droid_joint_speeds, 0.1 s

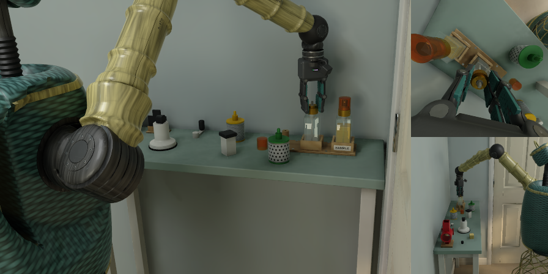R joints 139 -12 -25 87 29 -60 112, 827 -313 144, 1 0 -100, -64 77 0, 33. Torso joints 532. Camera -430 -871 544, 74 58 -34, 60 -80 -7

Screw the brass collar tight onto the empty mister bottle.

[-0.12, -0.20, -0.29, 0.00, 0.34, -0.12, 1.52, 0.79, 0.004]
